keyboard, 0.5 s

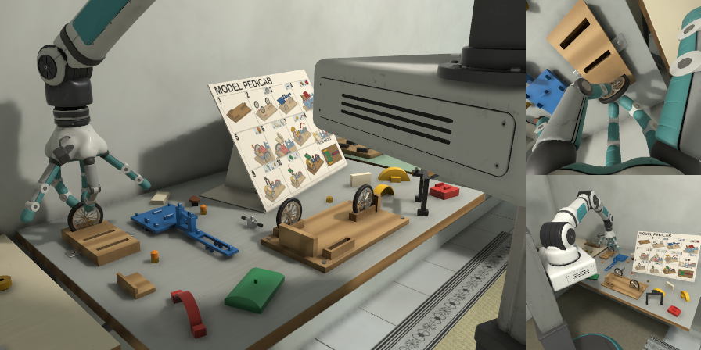R -339 317 800, 0 100 0, -71 0 71, 21, tips 0 -19 146, 113 -37 129, 11 15 146, -11 15 146, -112 -36 129. Base. Camera 388, 0 31 95, 100 0 0

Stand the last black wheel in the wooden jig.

> x14 thumb 0 8 0 middle -4 -5 0 ring 4 -7 0
